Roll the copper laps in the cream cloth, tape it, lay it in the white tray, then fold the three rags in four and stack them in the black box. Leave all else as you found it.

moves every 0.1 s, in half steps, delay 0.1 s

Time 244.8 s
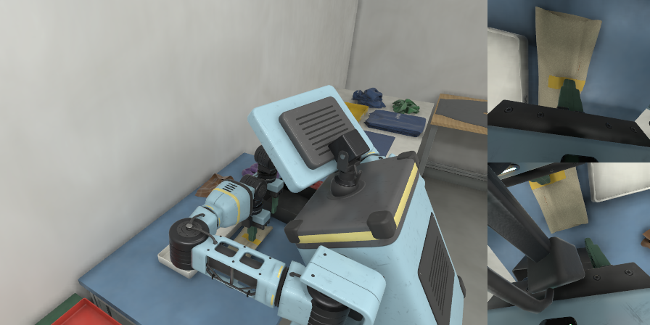C530 R519691488500600500416500555060e579615534 L506702461500600500584500445000e466643395

hold
L500496500
L498492501
L496486502
L495484504
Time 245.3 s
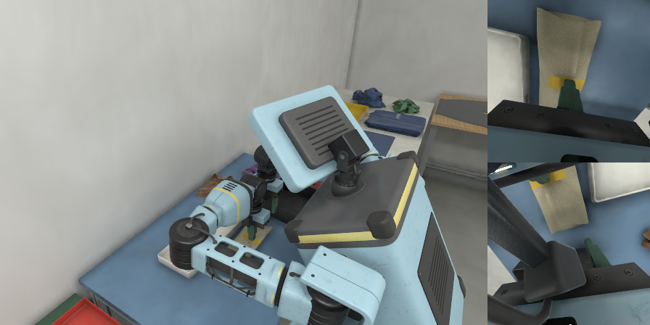C530 R519691488500600500416500555060e579615534 L506701461500600500584500445000e466643395

L492488506
L488492507
L486494508
L487498510
L491504508
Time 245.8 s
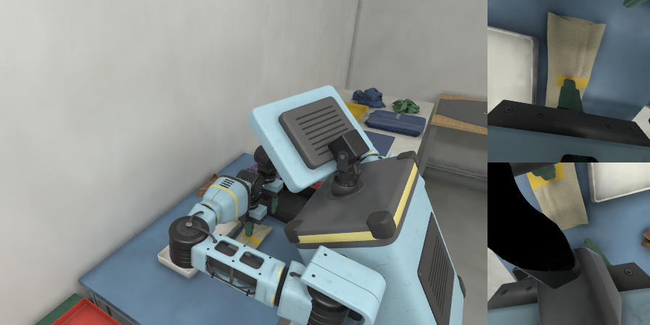C530 R519691488500600500416500555060e579615534 L503698463500600500584500445000e466641395

L493510505
L493512505e501500502
L495514504
L496510502
L498510501
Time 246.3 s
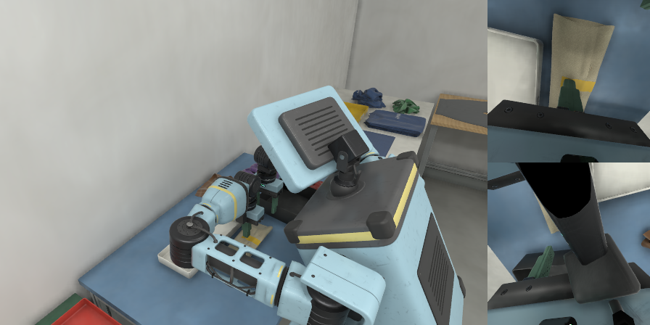C530 R519691488500600500416500555060e579615534 L501701464500600500584500445000e466642396

L498508501
L500506500
L500504500
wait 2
L499496498
L496490495
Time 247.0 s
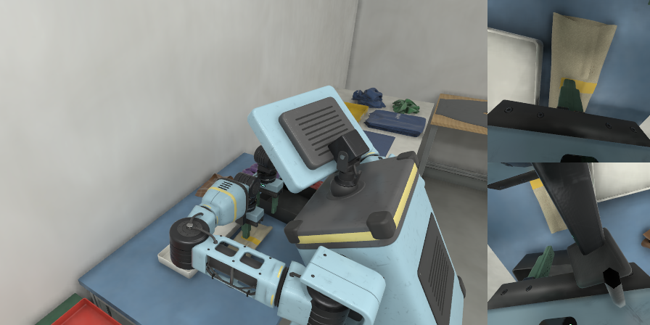C530 R519691488500600500416500555060e579615534 L501702464500600500584500445000e466643396

L496486495
L498486494
L498490496
hold
hold
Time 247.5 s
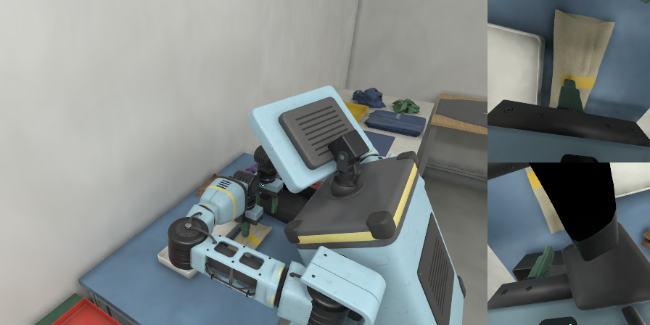C530 R519691488500600500416500555060e579615534 L500700463500600500584500445000e465642394

hold
R498502496500500500537 L497498493500500500540
R496506491 L492496482500500500540
R493510488 L487494475500500500540
R492510486 L485492471500500500540
R489512481 L485492471500500500540
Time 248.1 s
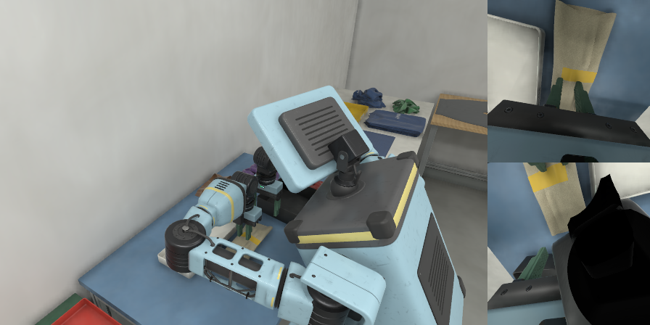C530 R518692487500600500416500555091e577616533 L499699460500600500584500445030e464641391

R485512476 L487494471500500500540
R481512471e468496481 L487496471500500500538e490492472
R479512467 L486496473
R479512467 L490500476
R479512467 L491504480
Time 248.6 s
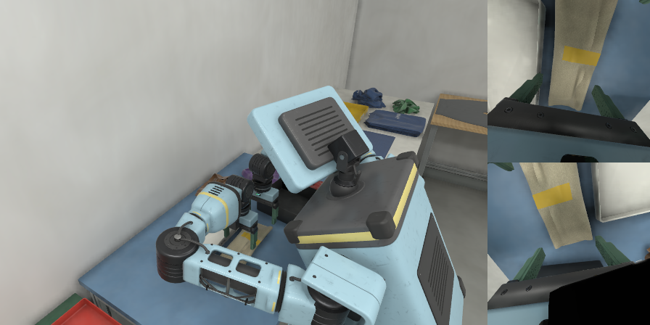C530 R514695480500600500416500555097e569616529 L495697452499600500584501445097e461640383

R480512469 L492508482
R484510472 L492508482
R485508476 L495506483
R488506481 L494504485
R493504490
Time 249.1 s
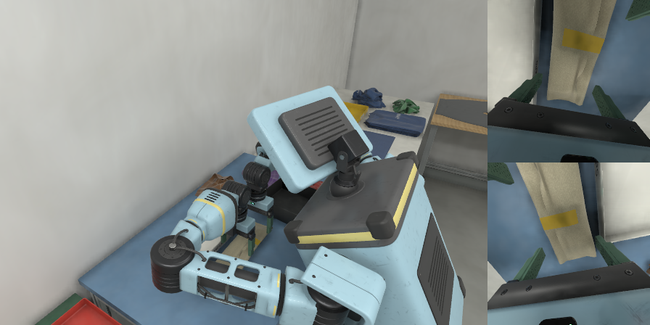C530 R509698472500600500416500555097e561617524 L493698447500600500584501445097e459641377

R498502496 L499502498
R500500500
hold
hold
R498506501e498494496 L500506500
R499512503e496498495 L500512500
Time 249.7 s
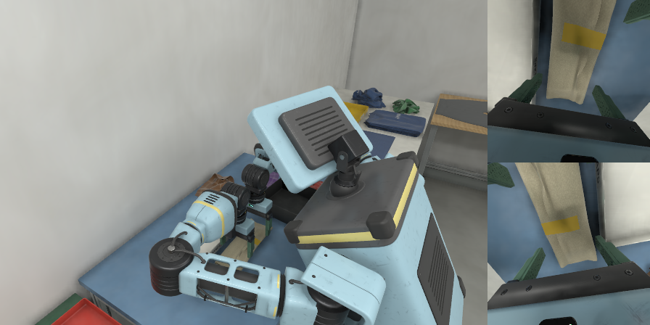C530 R509699470500600500416500554097e560618523 L493699446500600500584500445097e459641376

R496518502 L501516502
R498520501 L503520501
R498520501 L502520499
R500522500 L502520499
R500520500 L501518502
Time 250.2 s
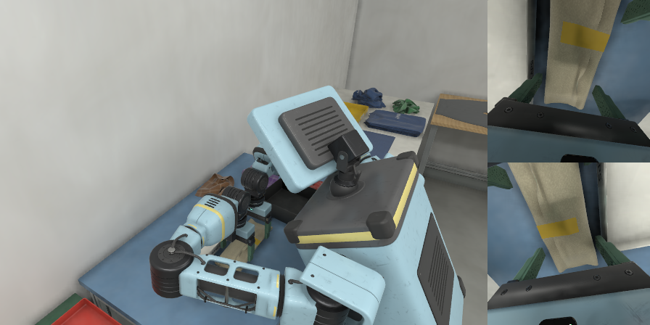C530 R508703471500600500416500554097e558619522 L493703446500600500584501445097e459644376

R500514500 L501514502
R500508500 L500508500
hold
hold
hold
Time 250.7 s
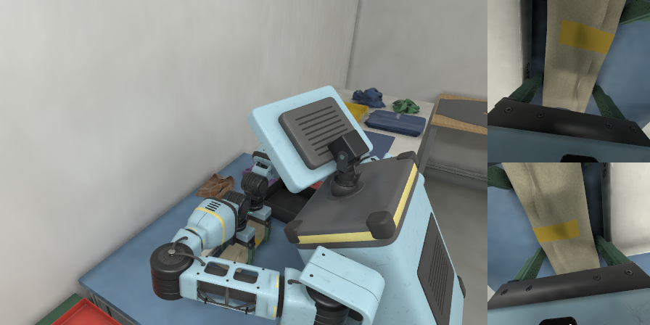C530 R508707471500600500416500554097e557621522 L493707446500600500584501445097e459646377

R500500500500500500496 L500500500499500498496
hold
R502500499500500500496 L500500500500500500496
hold
R500498500500500500496 L500500500500500500496
hold
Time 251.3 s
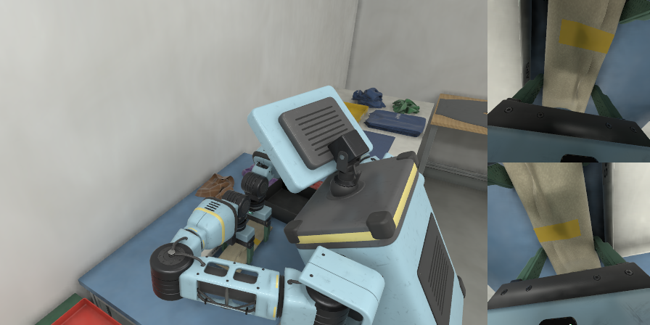C530 R508707471500600500416500554089e557621523 L493707446500600500584500445090e459646377

R500500500500500500496 L500500500500500500496
hold
R500500500500500500496 L500500500500500500496
hold
R500500500500500500496 L500500500500500500496
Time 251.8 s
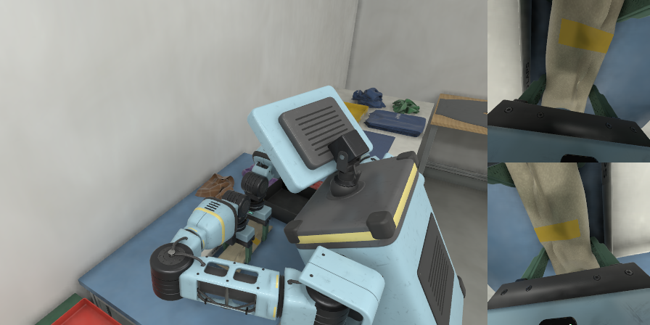C530 R508707471500600500416500554077e557621523 L493707446500600500584500445078e459646377

hold
R500500500500502500496 L500500500500500500496
hold
R498500501500500500496 L500500500500500500496
hold
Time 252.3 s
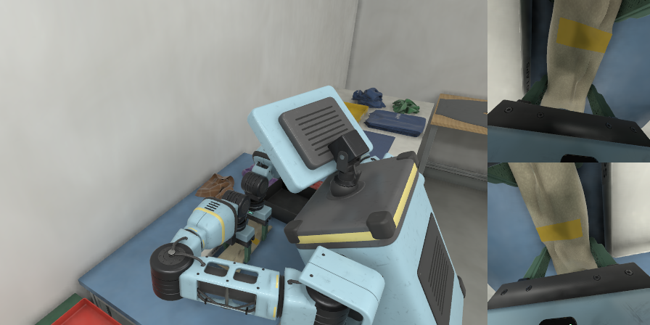C530 R508707471500600500416500555072e557621523 L493707446500600500584500445072e459646377

R500500500500500500496 L500500500500500500496
hold
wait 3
L502500499
R502500499
hold
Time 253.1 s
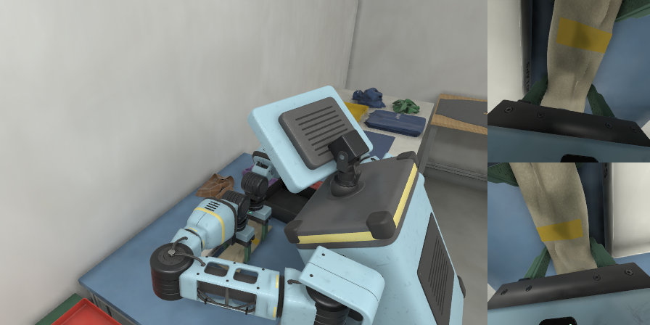C530 R508707471500600500416500554071e557621523 L493707446500600500584500446071e459646377

hold
hold
L500498500
R500498500 L500496500
R500494500 L500494500
R500494500 L502492499
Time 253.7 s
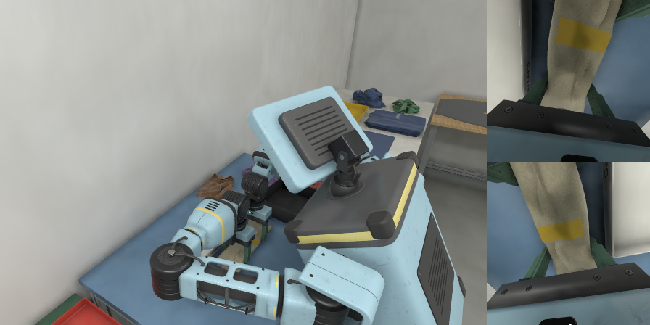C530 R508706471500600500416500554071e557621523 L493706446500600500584500446071e459646377

R500494500501502502496 L502492499501502502506
R500492500501502502506 L500494500500502500506
R498490501 L500492500
R498490501500500500506 L502490499500500500506
R498490501 L502490499
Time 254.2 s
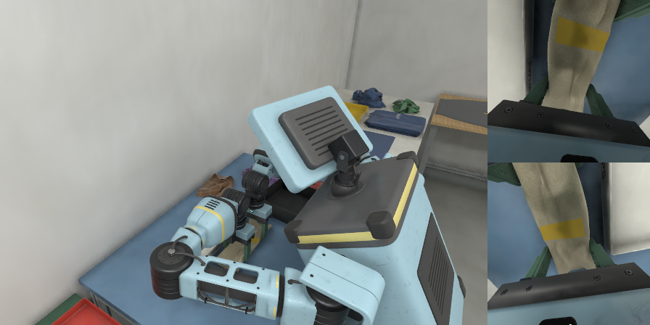C530 R508705471500600500416500555067e558620523 L493704446500600500584500445068e459645377

R500490500500500500506 L502490499500500500506
R500492500500500500506 L502492499499500498506e500490500
R500492500500500500506e500490496 L500492500500500500506
R500490500500500500506e502484495 L500492500500500500506
R500490500500500500506e501492497 L500490500500502500506
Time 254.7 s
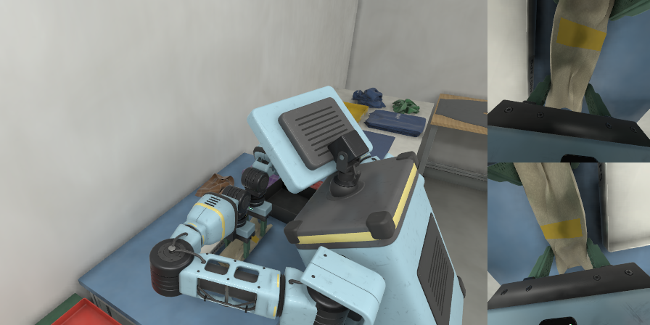C530 R508702471500600500416500554057e559619523 L493702446500600500584500446060e459642376

R502496499502500499506 L500494500500500500506
R500494500500500500506 L501492502500500500506
R500496500500500500506 L500496500500500500506
R500498500500500500506 L500498500500500500506
R500500500500500500506 L500500500500500500506
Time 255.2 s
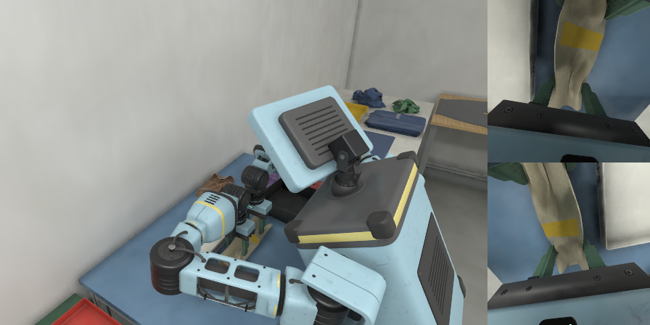C530 R508700471500600500416500555048e559618522 L493700446500600500584500445050e459641376

R500500500500500500506 L500500500500500500506
R500500500500500500506 L500500500500500500506
R500500500500500500506 L500500500500500500506
R500500500500500500506 L500500500500500500506
R500500500500500500506 L500500500500500500506
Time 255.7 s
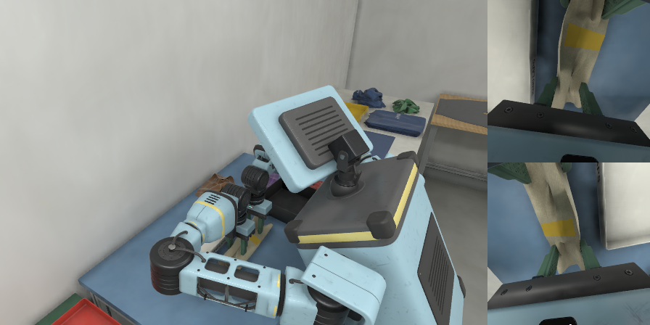C530 R508700471500600500416500554038e559618522 L493700446500600500584500445039e459641376

R500500500500500500506 L500500500500500500506
R500500500500500500506 L500500500500500500506
R500500500500500500506 L499500498500500500506
R500500500500500500506 L499500498500500500506
R500500500500500500506 L502500499500500500506
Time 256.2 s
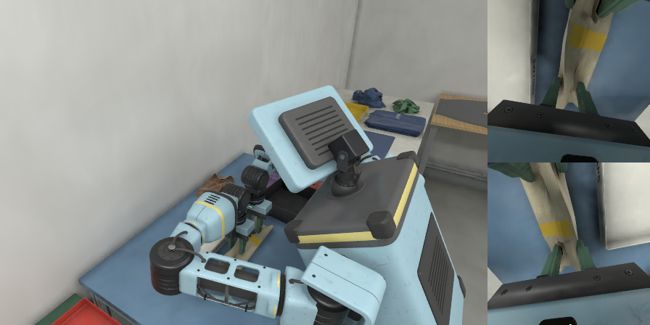C530 R508700471500600500416500554028e559618522 L493700446500600500584500445030e459641376

L502500499500500500505
hold
hold
hold
R500500500500500500494 L498502501500500500494
hold
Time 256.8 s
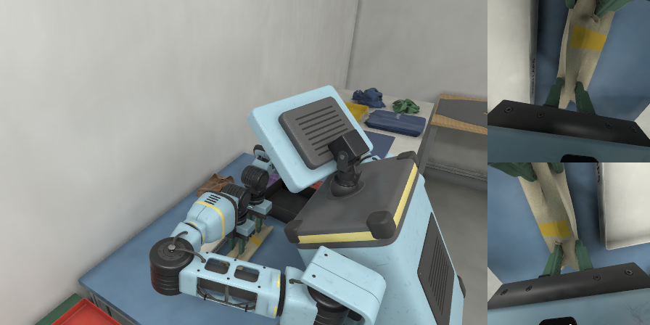C530 R508700471500600500416500554021e559618522 L493700446500600501584500445020e459641376

R500500500500500500494 L500502500498500501494
hold
R500504500500502500494 L500504500499500498494
R498504501
R496506502500500500500 L500508500
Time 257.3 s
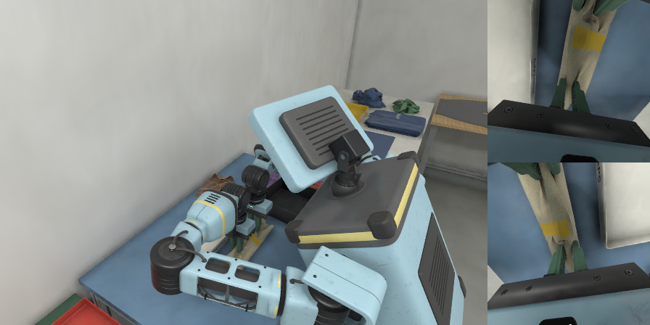C530 R509700470500600500416500555015e559617522 L493699446500600500584500446013e459641376

L500508500500502500496
R496506502500500500495 L500508500500502500496
R496506502500502500504 L498510501498500501497
hold
R497508503501502502504
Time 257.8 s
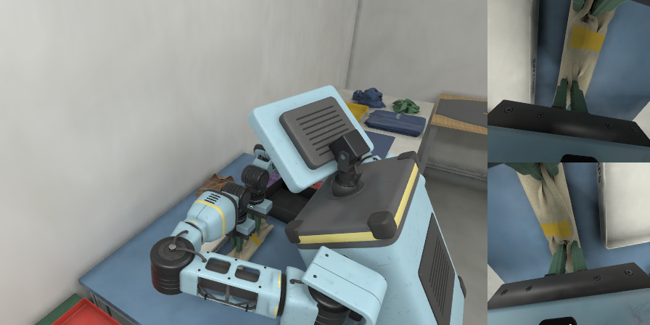C530 R509700470500600500416500555009e559617522 L493699446500600500584500445007e459641376

R497508503500500500504
R497508503500500500504 L496510502
R497510503500500500504 L496510502500500500497
L496510502500500500504
R497512503500500500504 L496510502500500500504
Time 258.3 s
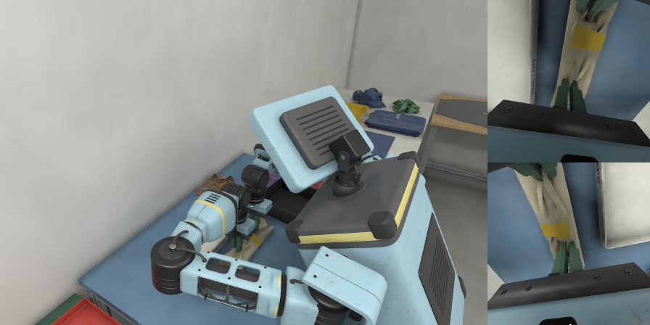C530 R508699470500600500416500555005e559617522 L493699446500600500584500446006e459641377

hold
hold
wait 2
R499510503500500500492 L496508502500500500492
R499506503 L497506499
R500504500 L497502499
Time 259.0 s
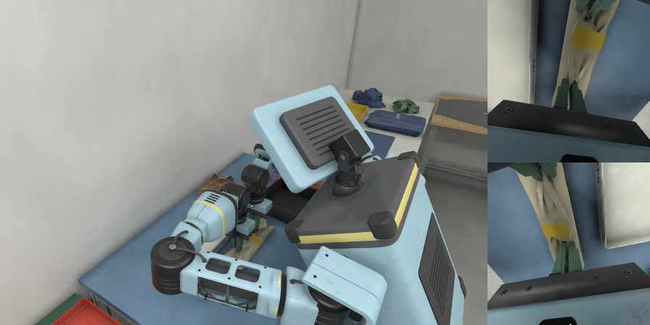C530 R508699470500600500416500555003e559617522 L493699446500600500584500445006e459641377

R502502499 L500498500
R502498499 L502496499
R502496499 L504494498
R504494498 L501492497
R504492498 L501494497
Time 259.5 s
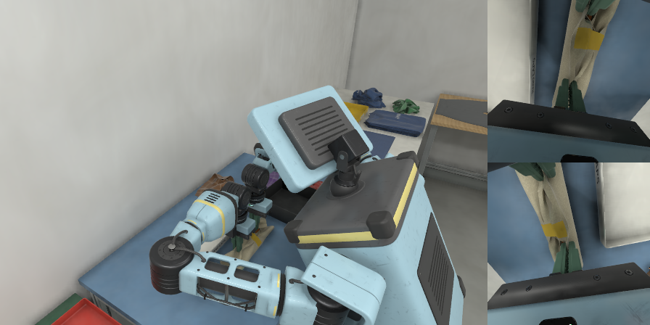C530 R509699470500600500416500555003e560617522 L494698446500600500584500445002e459641376

R502492499 L502492499
R502492499 L502492499
R502492499 L504492498
R504490498 L504492498
R504490498 L502490499
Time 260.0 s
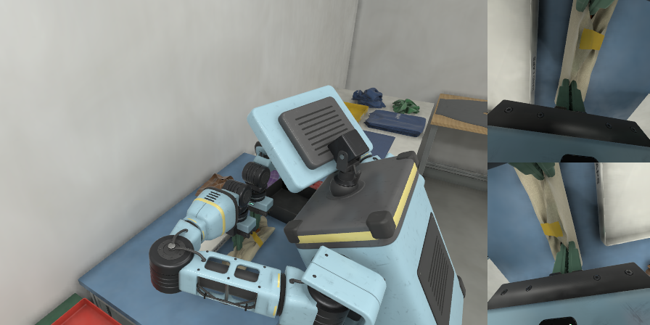C530 R509697470500600500416500555003e560616523 L494696445500600500584500446002e459640376

R502490499 L502490499
R502492499 L501490497
R502494499 L501494497
R502496499
L502498499
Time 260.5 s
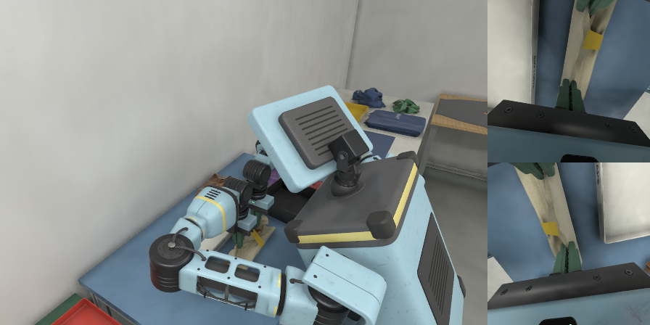C530 R510695470500600500416500555003e561615523 L495694445500600500584500445002e459639376

R500498500
hold
hold
R500496500 L499496498
R502494499 L499494498
R502492499 L502492499
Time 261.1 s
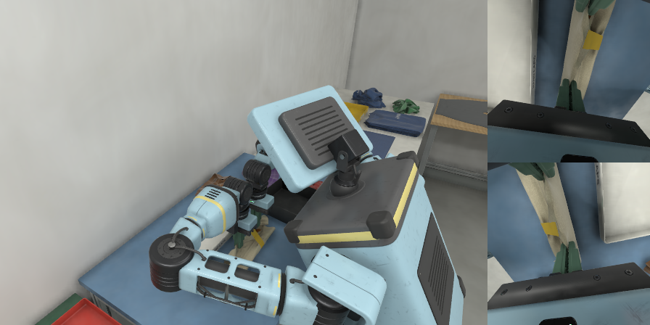C530 R510694470500600500416500555003e561615523 L495694445500600500584500445002e459638376

R502492499 L502492499
R502492499 L502492499
R504490498 L501492497
R504490498 L503490497
R502492499 L504492498
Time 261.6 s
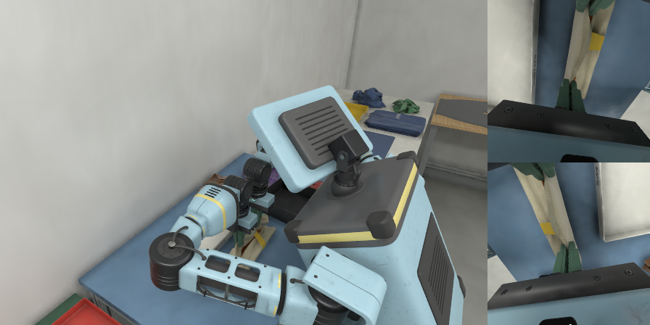C530 R510692469500600500416500555003e562614523 L495692445500600500584500445002e460637376

R502494499 L502494499
R502494499 L500494500
hold
hold
hold
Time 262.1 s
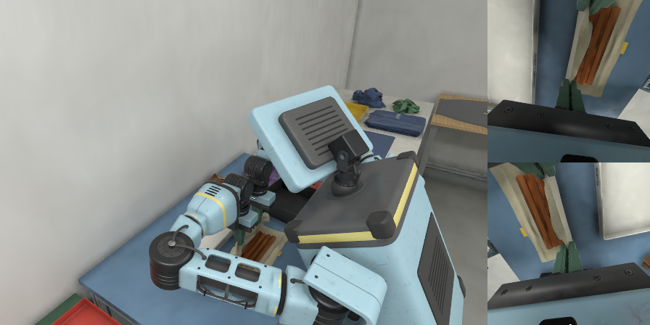C530 R511690469500600500416500555003e562613523 L495690445500600500584500446002e460637376

R494502502e498496494 L496500502
R490504507 L492502506
R487504510 L486504508
R483506512 L483506512
R481506512 L483506512
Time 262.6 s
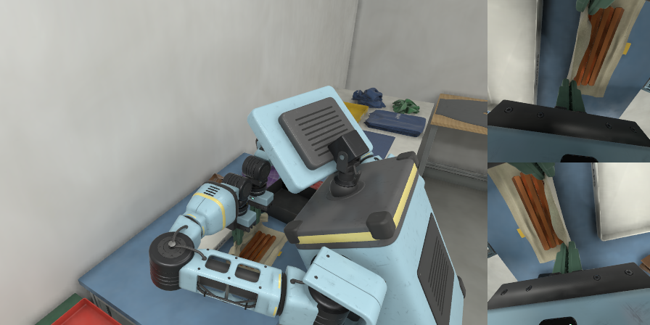C530 R509691470500600500416500555003e562613522 L494691446500600500584500446002e460637376

R483506512 L483506512501500502500
R483508512 L485510511
R485512511 L487512510
R485514511 L486514508
R487514510 L486514508
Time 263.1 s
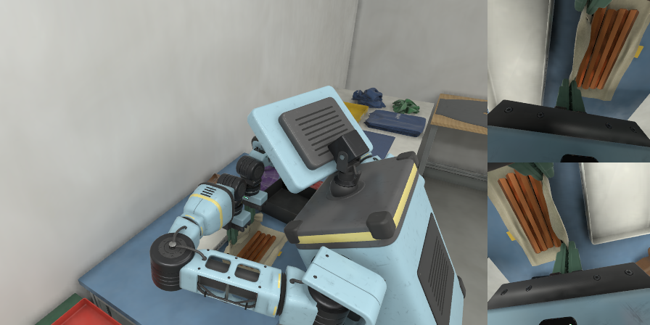C530 R504693473500600500416500555003e560616522 L489693449500600500584500446002e460639377

R488512507 L488512507
R491510504 L492508506
R494506502
L500502500
hold
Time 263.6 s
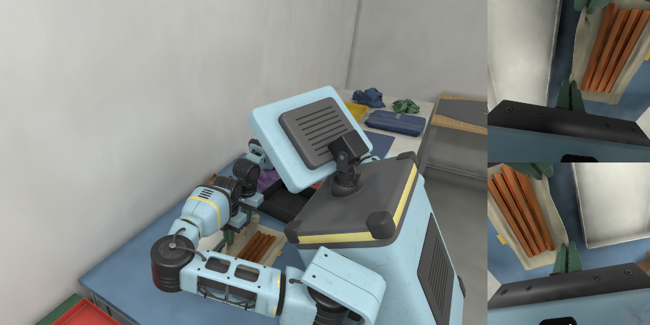C530 R501696475500600500416500555003e559619522 L487696450500600500584500445002e460641378

hold
hold
R502500499500500500511
hold
R502498499
R502498499
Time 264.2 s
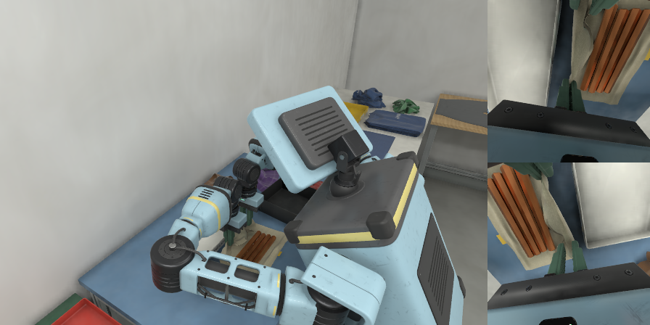C530 R501696475500600500416500555014e559619522 L487696450500600500584500445002e460641378

hold
hold
hold
R505494496e503488497
R510488493
R514484492 L500500500
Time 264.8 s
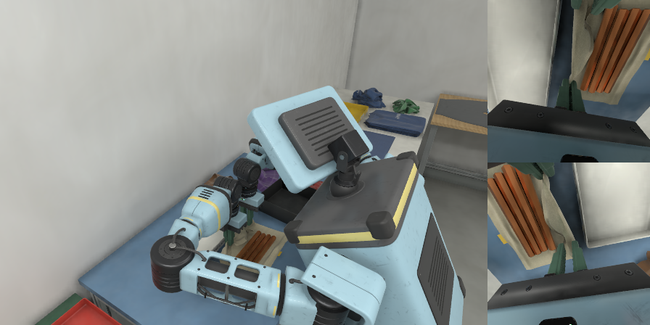C530 R502696475500600500416500555014e559617522 L487696450500600500584500445002e460641378

R515484489
R517484484
R520484476
R528484468
R532486462
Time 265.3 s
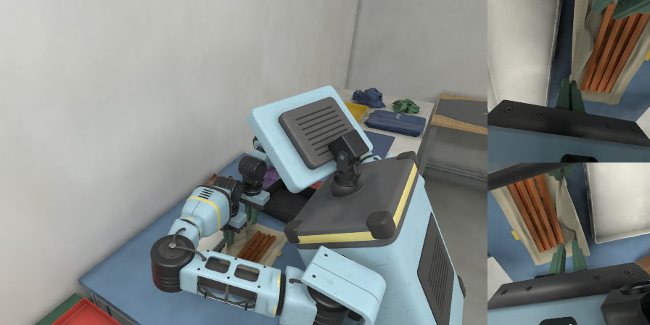C530 R507691471500600500416500555014e561614522 L487696450500600500584500445002e460641378

R528488464e499480487
R521492469
R513496484
hold
hold
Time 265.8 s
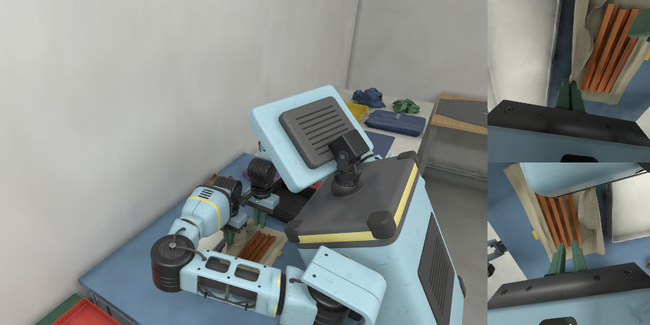C530 R513689463500600500416500555014e561610519 L487696450500600500584500445002e460641378

hold
hold
R488510512500500500504
R475520524
R467526534
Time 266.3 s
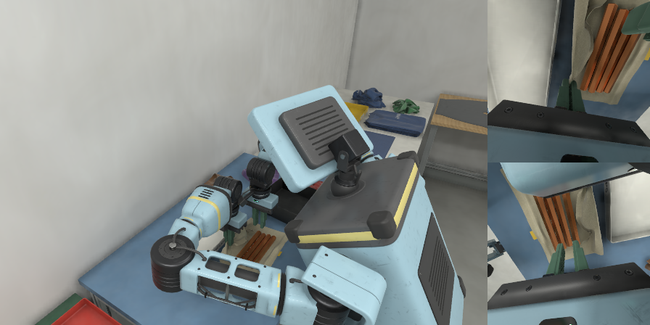C530 R511690464500600500416500555018e561611520 L487696450500600500584500445002e460641378

R466528537
R471530530e493518503
R478528520
R487526510
R492526506
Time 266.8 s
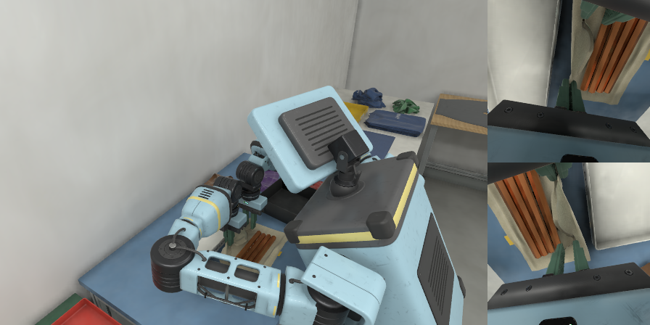C530 R504697472500600500416500555018e558617521 L487696450500600500584500445002e460641378

R494524502
R498520501
R500518500
R500514500
R500508500
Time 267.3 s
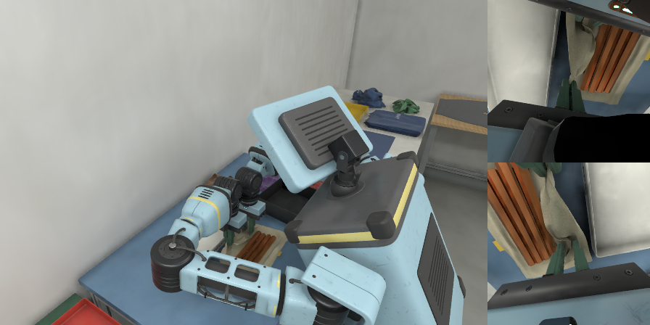C530 R503703472500600500416500555018e557621522 L487696450500600500584500445002e460641378

hold
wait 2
R500500500500500500493
hold
hold
R500500500500500500496
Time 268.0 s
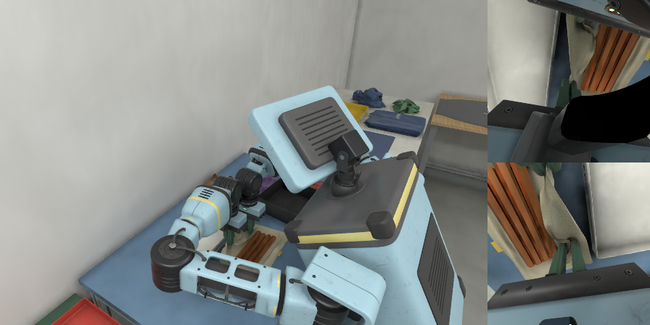C530 R503704472500600500416500555011e556621522 L487696450500600500584500445002e460641378

hold
R500500500500500500497
hold
hold
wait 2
R500500500500500500504
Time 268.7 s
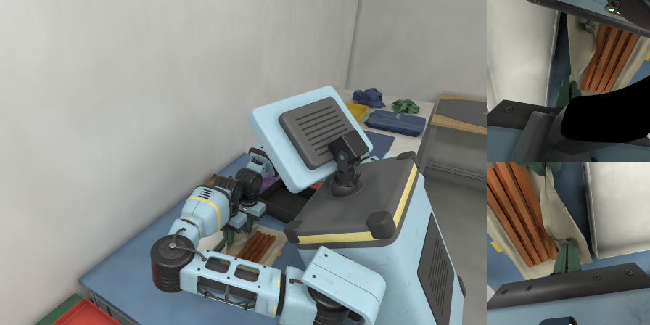C530 R503704472500600500416500555002e556621522 L487696450500600500584500445002e460641378

hold
hold
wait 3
R500492500
R498482501
R499476503
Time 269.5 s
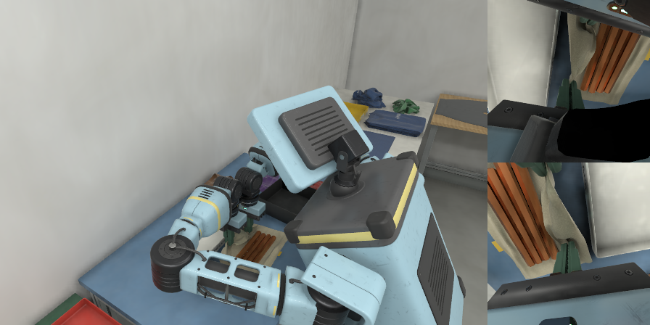C530 R503703472500600500416500555002e556621522 L487696450500600500584500445002e460641378

R500474504e508482499
R500470504
R501468502
R504466500
R506466499
